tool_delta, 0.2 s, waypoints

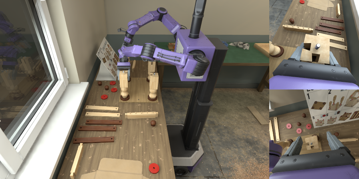R -101 592 1362, -43 90 1, 3 1 100, 84. L -82 698 1074, 0 69 -72, -100 1 1, 62. Base. Camera 897, 0 60 80, 100 0 0

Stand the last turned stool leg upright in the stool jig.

R500500499 L489499510500500500480 B500500500
